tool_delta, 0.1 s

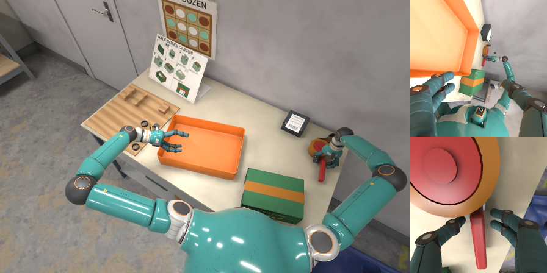R 619 1087 571, -1 100 -8, 93 -2 -37, 43, tips 0 -32 146, 12 28 146, -12 29 146. L -111 877 571, 92 38 8, 38 -92 7, 86, tips 0 52 146, 12 -51 147, -12 -51 147. Base. Camera 1117, 0 83 56, 100 1 0

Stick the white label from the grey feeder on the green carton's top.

R500500500500500500503t500500500i500502501m500503501 L500500500500500500499t500501500i500500500m500500500 B500500500
